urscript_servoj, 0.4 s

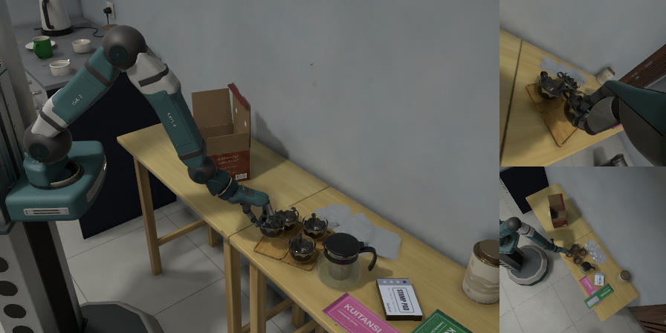R joints 6 38 122 -28 1, 605 -37 90, 20 -1 -98, 97 -11 20, 0, tips 16 38 124, 23 50 125, 4 54 125. Torso joints 612. Base. Camera 550 -1075 923, 2 85 -53, 100 -3 -1
servoj([0.0964, 0.6551, 2.1337, -0.4899, 0.0188])
rq_move(255)
set_thumb([0.016, 0.038, 0.124])
set_index([0.023, 0.050, 0.125])
set_middle([0.004, 0.054, 0.125])
set_torso([0.612])
set_base([0.000, 0.000, 0.0000])

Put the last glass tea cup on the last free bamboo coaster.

servoj([0.0959, 0.7574, 2.1063, -0.5658, 0.0189])
set_thumb([0.018, 0.056, 0.118])
set_index([0.020, 0.038, 0.120])
set_middle([0.004, 0.049, 0.122])
set_base([0.000, 0.000, 0.0001])
